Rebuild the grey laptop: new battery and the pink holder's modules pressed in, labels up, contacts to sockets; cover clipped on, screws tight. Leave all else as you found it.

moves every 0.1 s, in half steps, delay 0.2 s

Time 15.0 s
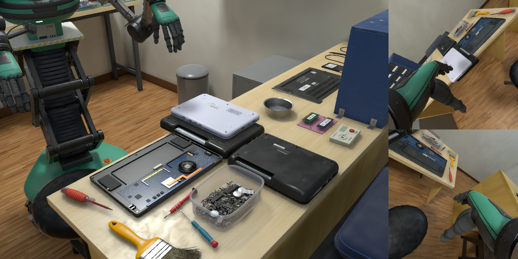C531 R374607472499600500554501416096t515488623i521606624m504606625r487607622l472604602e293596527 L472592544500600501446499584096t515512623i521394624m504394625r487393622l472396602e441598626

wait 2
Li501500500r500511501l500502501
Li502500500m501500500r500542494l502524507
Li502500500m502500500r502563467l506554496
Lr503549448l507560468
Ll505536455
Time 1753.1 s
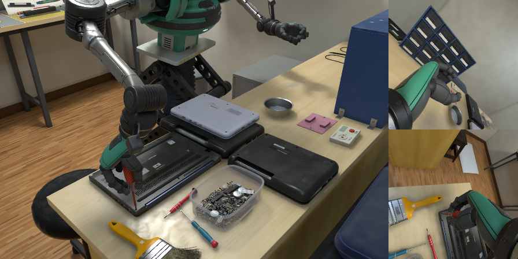C531 R462624396524597509403524505010t515533624i524558625m506556625r490544556l478542551e434548461 L590594575479500402402500521042t515482624i523425626m506425625r490460566l479461560e535562691

R500506503500530500500
R500504503500528500500
R502504501501526498500
R502504501503524500500
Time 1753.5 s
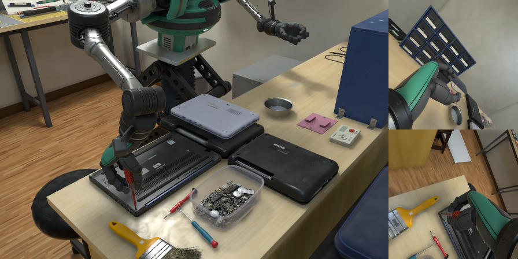C531 R462624396525597504406523527010t515533624i524558625m506556625r490544556l478542551e436553461 L590595575479500402402500521042t515482624i523425626m506425625r490460566l479461560e535562691

R502506501502522501500
R502506501500516500500
R500506500500508500500
R500506500
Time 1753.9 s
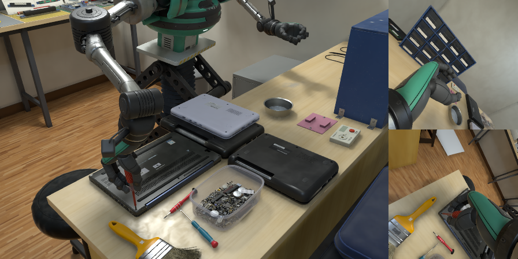C531 R462624396525597500412523542010t515533624i524558625m506556625r490544556l478542550e437556461 L590594575479500402402500521042t515482624i523425626m506425625r490460566l479461560e535562691

hold
hold
R500506500500504500500
R500504500500510500500
R500504500501514498500
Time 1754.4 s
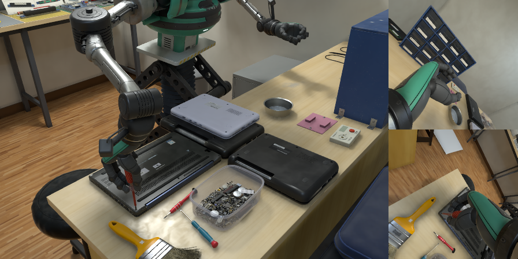C531 R462624396525597499413523544010t515533624i524558625m506556625r490544556l478542550e437556461 L590595575479500402402500521042t515482624i523425626m506425625r490460566l479461560e535562691

R500506500501516498500
R500506500500518500500
R502504501502518501500
R500504500502522501500
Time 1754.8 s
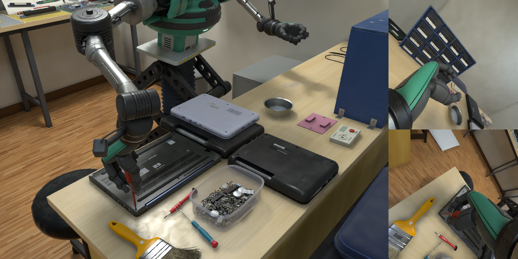C531 R462624396526597497417524551010t515533624i524558625m506556625r490544556l478542550e438557460 L590594575479500402402500521042t515482624i523425626m506425625r490460566l479461560e535562691

R500506500500524500500
R502506501500526500500
R502504501500528500500
R502504501500532500500
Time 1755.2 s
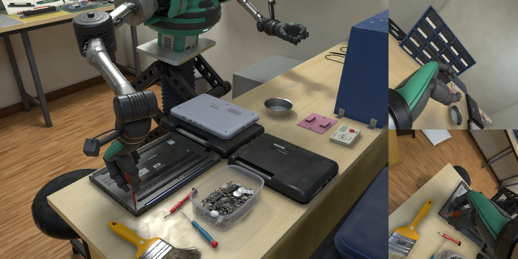C531 R462624396525597493426523563010t515533624i524558625m506556625r490544556l478542550e439558460 L590595575479500402402500521042t515482624i523425626m506425625r490460566l479461560e535562691

R500504500500534500500
R500506500503534500500
R502506501503536500500
R502504501500536500500
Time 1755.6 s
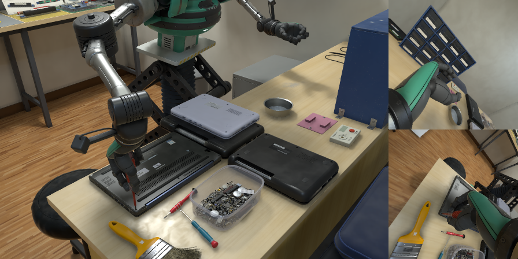C531 R462624397523597488442524578010t515533624i524558625m506556625r490544556l478542550e439559460 L590595575479500402402500521042t515482624i523425626m506425625r490460566l479461560e535562691

R502504501500536500500
R502504501500536500500
R502506501500536500500
R500504500502532501500
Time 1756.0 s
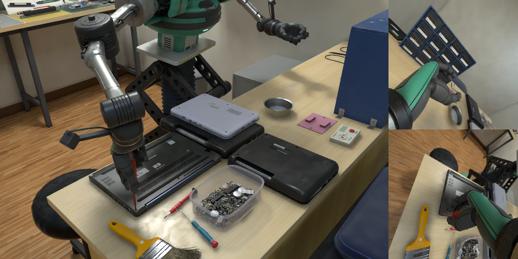C531 R463624397519597483463523590010t515533624i524558625m506556625r490544556l478542551e440560460 L590595575479500402402500521042t515482624i523425626m506425625r490460566l479461560e535562691

R500504500503530500500
R501506498501528498500
R500506500500526500500
R502504501500524500500
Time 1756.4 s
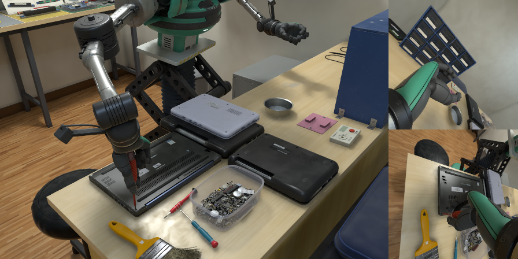C531 R463624397514597479485523596010t515533624i524558625m506556625r490544556l478542551e439560460 L590595575479500402402500521042t515482624i523425626m506425625r490460566l479461560e535562691

R502504501500522500500
R500504500502516501500
R500504500502508501500
hold
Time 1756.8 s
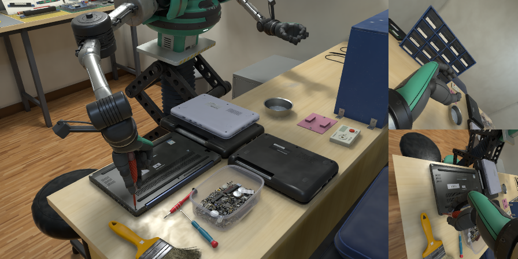C531 R463624397510597476502524597010t515533624i524558625m506556625r490544556l478542551e438558461 L590595575479500402402500521042t515482624i523425626m506425625r490460566l479461560e535562691

R500504500500502500500
hold
hold
R498494499
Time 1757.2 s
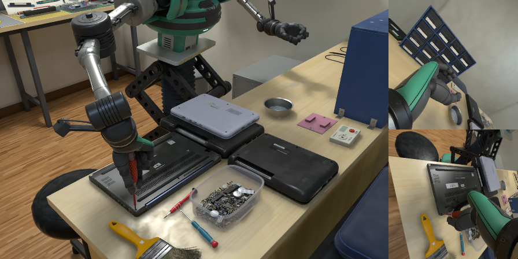C531 R463624397509597476506523597010t515533624i524558625m506556625r490544556l478542551e438559461 L590595575479500402402500521042t515482624i523425626m506425625r490460566l479461560e535562691

R498486499500492500500
R498486499500456500500
R496492499498418499500
R497498497498398499500
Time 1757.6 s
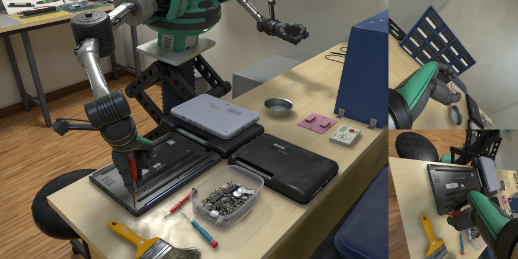C531 R463623396510597476504523597010t515533624i524558625m506557625r490544556l478542551e438558461 L590595575479500402402500521042t515482624i523425626m506425625r490460566l479461560e535562691

R495498496499394502500
R498500496499394502500
R497500495499394502500
R498500496499394502500
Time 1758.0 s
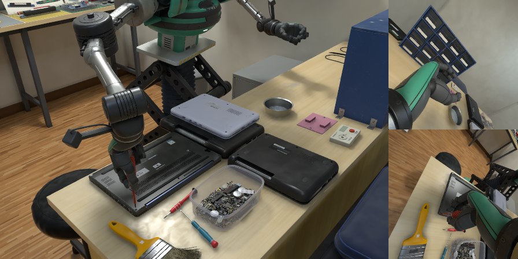C531 R463622396523597488443524579010t515533624i524558625m506557625r490544556l478542551e439558460 L590594575479500402402500521042t515482624i523425626m506425625r490460566l479461560e535562691

R499498494498396499500
R501498496498396499500
R501500496500394500500
R501500496499394502500
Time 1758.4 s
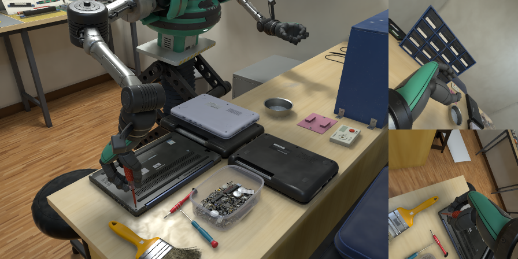C531 R462622396525597507404524516010t515533624i524558625m506557625r490544556l478542551e435550461 L590594575479500402402500521042t515482624i523425626m506425625r490460566l479461560e535562691

R502498494498396499500
R501498496498396499500t502517494i498491497m500494497
R503498497498394499500
R504498498498394499500
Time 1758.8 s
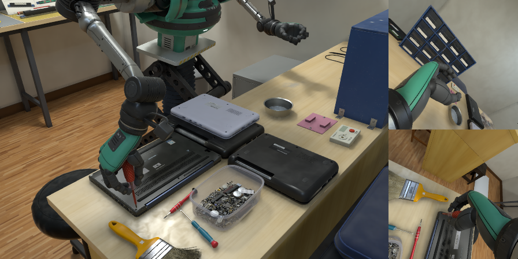C531 R462622395513597523420524445010t515533624i524558625m506557625r490544556l478542551e432535464 L590595575479500402402500521042t515482624i523425626m506425625r490460566l479461560e535562691

R504498498498396499500
R504500498497396497500
R504500498497402497500
R504498498497438497500
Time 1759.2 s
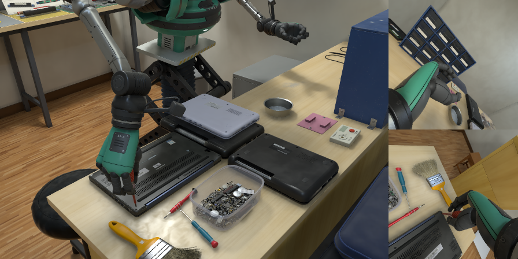C531 R462622395494596526482525405010t516533624i524558625m506556625r490544556l478542551e430525468 L590594575479500402402500521042t515482624i523425626m506425625r490460566l479461560e535562691

R501498498498476499500
hold
hold
R500502497
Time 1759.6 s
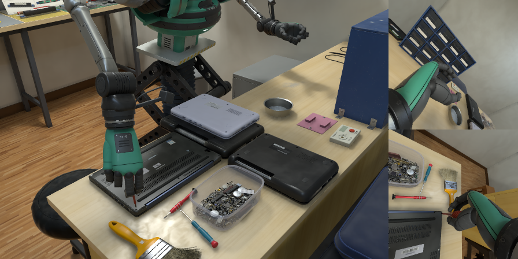C531 R462623394483597520528524407010t516533624i524558625m506556625r490544556l478542551e427525470 L590594575478500402402500522042t515482624i523425626m506425625r490460566l479461560e535562691

R501506496
hold
R501502498
R500502500
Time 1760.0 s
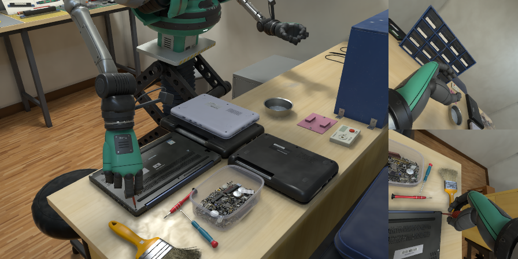C531 R462623394484597520527524407010t516533624i524558625m506556625r490544556l478542551e427525469 L590594575478500402402500522042t515482624i523425626m506425625r490460566l479461560e535562691

R500504500
R500504500
hold
hold
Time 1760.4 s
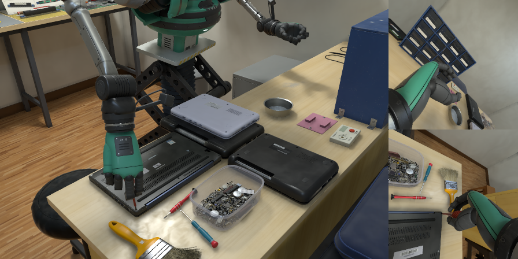C531 R462624394484597520527524407010t516533624i524558625m506556625r490544556l478542551e427526469 L590594575479500402402500521042t515482624i523425626m506425625r490460566l479461560e535562691

R500502503
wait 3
R499498502
hold
hold
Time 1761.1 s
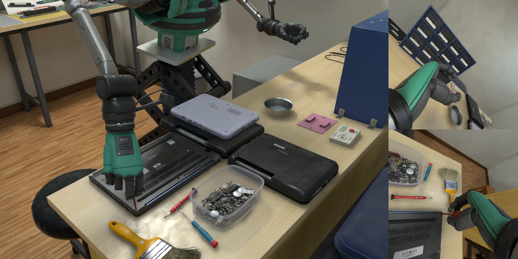C531 R462624394484597520527523407010t516533624i524558625m506556625r490544556l478542551e427526469 L590595575479500402402500521042t515482624i523425626m506425625r490460566l479461560e535562691

R500498500
hold
R500500500
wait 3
R500502500
hold
hold
R500500500
R500498500
Rt500517494
hold
hold
